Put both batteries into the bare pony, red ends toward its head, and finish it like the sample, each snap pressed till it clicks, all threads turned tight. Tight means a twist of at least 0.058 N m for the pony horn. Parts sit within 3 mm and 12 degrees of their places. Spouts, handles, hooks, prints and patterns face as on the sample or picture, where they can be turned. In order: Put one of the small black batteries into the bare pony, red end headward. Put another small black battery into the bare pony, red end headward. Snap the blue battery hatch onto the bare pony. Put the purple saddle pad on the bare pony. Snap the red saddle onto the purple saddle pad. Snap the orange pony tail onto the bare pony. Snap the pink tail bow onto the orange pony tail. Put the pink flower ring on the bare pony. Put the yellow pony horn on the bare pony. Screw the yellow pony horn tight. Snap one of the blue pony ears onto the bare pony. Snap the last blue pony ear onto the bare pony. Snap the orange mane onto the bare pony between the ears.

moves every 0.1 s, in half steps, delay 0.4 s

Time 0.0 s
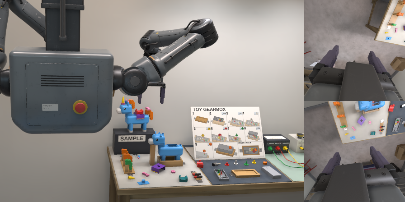C514 R503615691500600500598500521094e550528636 L413615660500600500598500520094e361500621

hold
L494500499
L485500496e480502503
L464500492e455506504
L443500488e442504493
L429500486e432504486
L426500485e418514491
L431500484e416522495
L439500486e427522492
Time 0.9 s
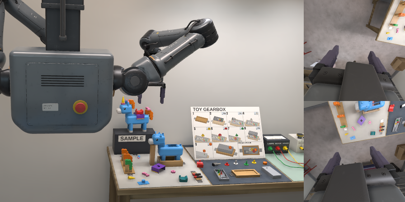C514 R503615691500600500598500521094e550528636 L406615658500600500598500520094e353500621

L452500489e441522494
L461500492e455518494
L474500495
L483502498
L492500499
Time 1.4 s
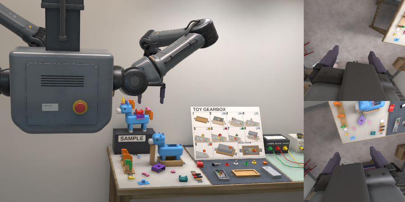C514 R503615691500600500598500521094e550528636 L388615654500600500598500520094e332505619

hold
L500500500
hold
L500500500
R500496500 L500496500
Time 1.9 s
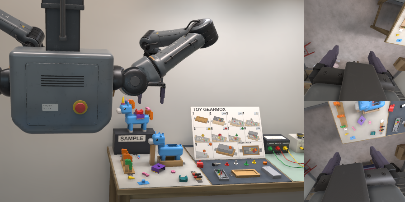C514 R503615691500600500598500521094e550528636 L384615654500600500598500520094e328507617

R500488500e500488500 L500488500e500488500
R500478500e500478500 L500478500e500476500
R500470500e501468502 L500470500e500466503
R500460500e500460500 L500460500e500460500
R500450500e499454498 L500450500e499456496
R500446500e498454497 L500446500e497456492
R500452500e499456498 L500452500e499458496
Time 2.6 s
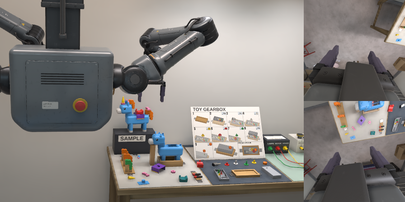C514 R503611691500600500598500521094e550523635 L384612654500600500598500520094e328502617

R500460500e500458500 L500460500e500460500
R500464500e500460503 L500464500e501460502
R500462500e501460502 L500462500e501460502
R500458500e500460500 L500458500e500458500
R500460500e500460500 L500460500e500460500
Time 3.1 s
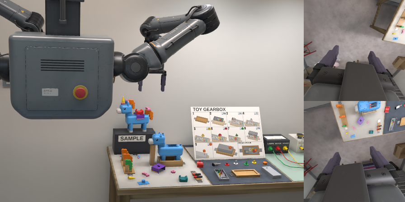C514 R503598691500600500598500521094e549511635 L384598653500600500598500520094e328490616

R500460500e500460500 L500460500e500460500
R500460500e500458500 L500460500e500460500
R500462500e500460500 L500462500e501460502
R500462500e501462502 L498462501e501460502
R500458500e500460500 L500458500e500458500
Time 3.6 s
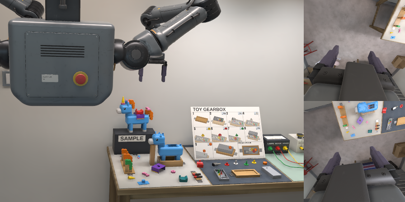C514 R503587691500600500598500521094e549500635 L384587653500600500598500520094e328479616

R500460500e500458500 L500460500e500460500
R500462500e500460500 L500462500e498462501
R500460500e500460500 L500462500e500460500
R500460500e500460500 L500460500e500460500
R500462500e501460502 L500462500e501460502
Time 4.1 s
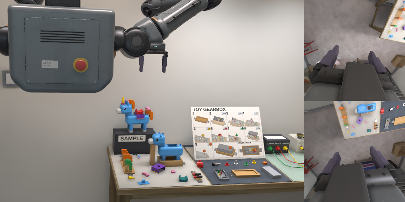C514 R503575691500600500598500521094e549489635 L384575654500600500598500520094e328468616

R500470500e501464504 L500470500e500462507
R500480500e501474504 L500480500e500472507
R500492500 L500490500e500488503
Le500498500
hold
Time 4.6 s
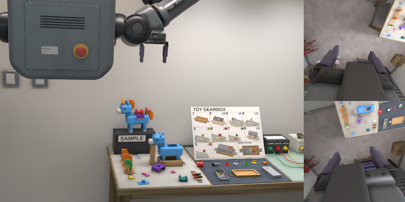C514 R503565691500600500598500521094e550478635 L384566654500600500598500520094e328457617

hold
hold
B502500499
B509498496
L500500500 B520496491
B532493485
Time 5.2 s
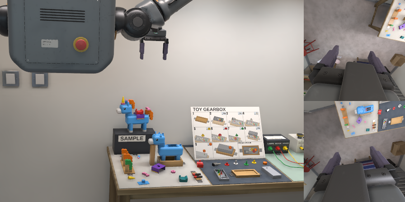C514 R503564691500600500598500521094e550477636 L384564654500600500598500520094e328455617

B543490480
B551488476
B557487473
B561487471
B563486471
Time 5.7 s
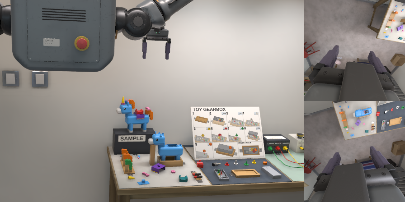C514 R509564703500600500599500516094e552477644 L388564672500600500599500515094e330455635

B561486472
B557487473
B552488475
B544490480
B533493485
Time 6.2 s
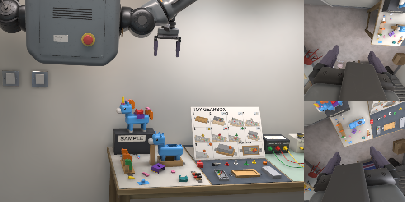C514 R522564725500600500600500506094e560477664 L398564706500600500600500505094e338455679

B522495489
B511498494
hold
hold
hold
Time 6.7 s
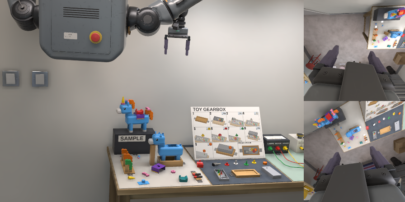C514 R532564741500600500600500499094e566477676 L408564731500600500600500498094e346455707

hold
hold
R502502501
R507512504502498501500
R515526507503494505500
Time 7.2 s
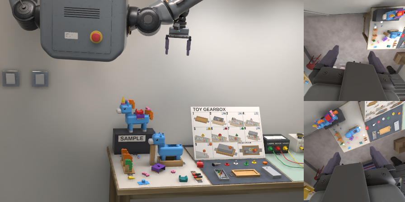C514 R533564741500600500600500498094e566477677 L408564731500600500600500498094e346455708

R525542511504492508500e519528490
R535558514508488509500e522536487
R543576511509486511500e528548482
R549596507511486509500e533562483
R551612501510484506500e531570485
R553628490512482505500e529578478
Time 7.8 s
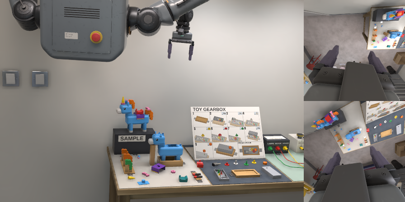C514 R539575743494600504600506506094e570483675 L408564731500600500600500498094e346456708

R552642476512482502500
R545652462510480498500
R535656449507480495500e517588477
R526654435504480493500e511590478
R515646426502478491500e507580480
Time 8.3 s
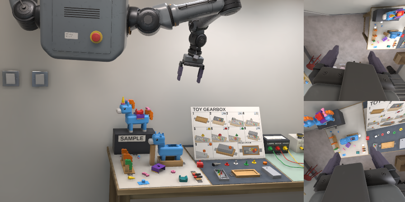C514 R553609740487598512597510523094e578502670 L408564731500600500600500498094e346456708

R508634423501478490500
R499618423498480490500
R493598428495482490500
R491576440495484493500e495544490
R493554452497486495500
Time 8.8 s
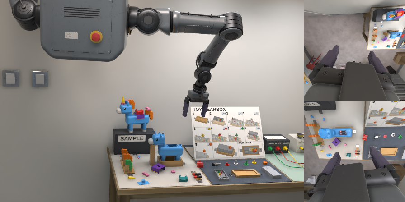C514 R558649722491599511590503542094e581525664 L408564731500600500600500498094e346455708

R496530473498492496500
R497514485
hold
hold
hold
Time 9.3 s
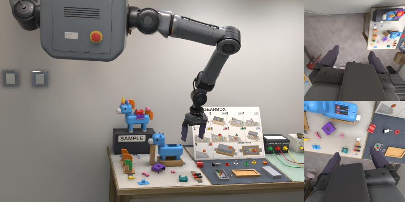C514 R557665709495600507585500553094e579537661 L408564731500600500600500498094e346455708

R504508498498504499464
R511520493498510499500
R517548486496518499500
R524574478493526499500
R524586478493530496500
R525588479494530495500
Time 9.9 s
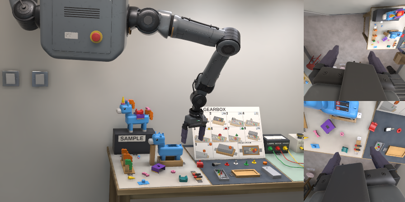C514 R558667708496600506587500550094e579538661 L408564731500600500600500498094e346455708

R520578486495526496500
R513560490497518497500
R507538495498510499500
R503522497
R502510501
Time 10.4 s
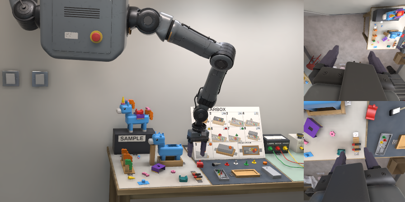C514 R564687703499600501596500528058e572558659 L408564731500600500600500498094e346455708

hold
R500500500
hold
hold
R500500500
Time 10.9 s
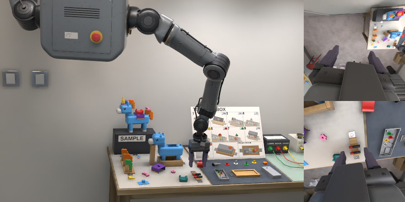C514 R565695702500600500598500521058e569564659 L408564731500600500600500498094e346455708

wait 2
R500508500
R500518500
R500530500500502500500
R500536500
R500534500
R500528500
R500518500
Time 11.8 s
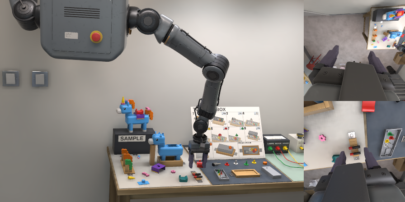C514 R565699702500600500598500521058e567567660 L408564731500600500600500498094e346455708

R500510500
R502506501
hold
hold
R500498500500500500477
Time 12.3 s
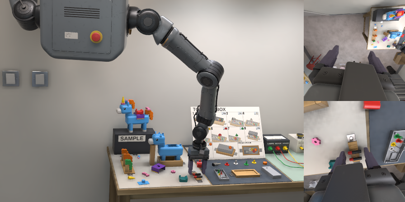C514 R565705702500600500598500521058e564572661 L408564731500600500600500498094e346455708

hold
hold
hold
hold
hold
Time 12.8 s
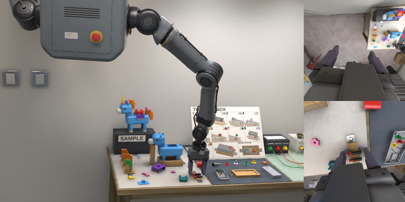C514 R565706702500600500598500521058e563573661 L408564731500600500600500498094e346455708

hold
hold
R500486500500500500492
R500468500
R500440503
R494416508
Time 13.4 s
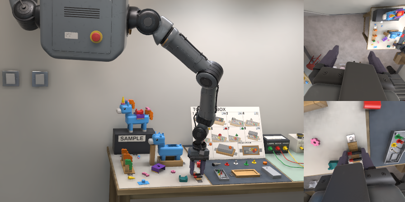C514 R565706702500600500598500521042e563573661 L408564731500600500600500498094e346455708

R483396520
R468388538e538422514
R450400560
R435422576
R422452589
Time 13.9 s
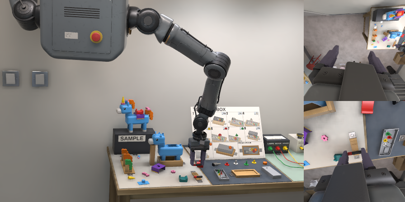C514 R562684705500600500598500521042e572558659 L408564731500600500600500498094e346455708

R419476596
R423502592
R434522578
R453538552
R473544529
